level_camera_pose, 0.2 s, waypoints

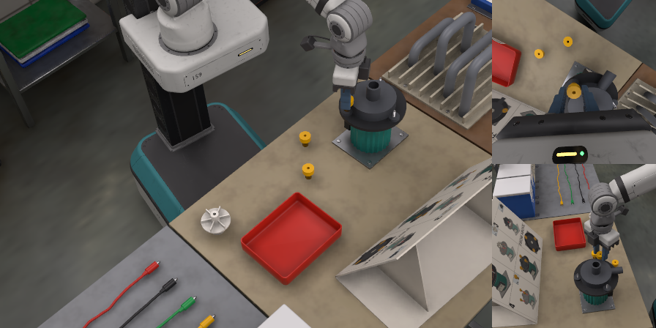R 115 1197 1115, 0 100 0, 25 0 97, 30. Camera 1368, -7 78 62, 100 9 0
R529799529500600500525500597030

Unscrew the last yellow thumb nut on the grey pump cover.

R529799529500600500507500600015
